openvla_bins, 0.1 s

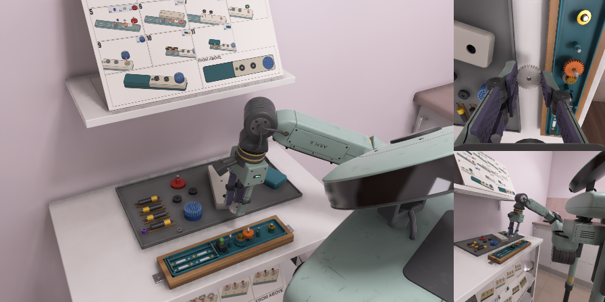R 26 126 1018, -17 80 58, 44 59 -68, 29. Base. Camera 1611, 1 -83 -55

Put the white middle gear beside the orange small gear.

140 135 121 125 133 119 50 128 128 128
